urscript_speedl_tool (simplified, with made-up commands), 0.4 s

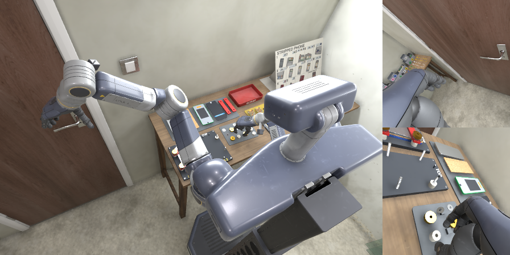R 321 1011 726, 0 100 -1, -91 0 40, 17, tips 15 24 125, 15 69 126, 6 44 73, -10 41 66, -21 40 59. L -350 552 424, 0 100 0, 98 0 -18, 96, tips 15 12 123, 21 -106 124, 4 -106 125, -13 -107 122, -28 -104 102. Base. Camera 1919, 3 80 60, 100 -4 0

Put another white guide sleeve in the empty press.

right: speedl(in_tool([0.001, 0.002, 0.024, 0.00, -0.03, -0.02]), a=5)
right: rq_move(211)
right: set_thumb([0.000, 0.000, 0.000])
right: set_index([0.000, 0.000, 0.000])
right: set_middle([0.000, 0.000, 0.000])
right: set_ring([0.000, 0.000, 0.000])
right: set_little([-0.001, -0.003, 0.002])
left: speedl(in_tool([0.000, 0.000, 0.000, 0.00, 0.00, 0.00]), a=5)
left: rq_move(0)
left: set_thumb([0.000, 0.000, 0.000])
left: set_index([0.000, 0.000, 0.000])
left: set_middle([0.000, 0.000, 0.000])
left: set_ring([0.000, 0.000, 0.000])
left: set_little([0.000, 0.000, 0.000])
set_base([0.000, 0.000, 0.000])
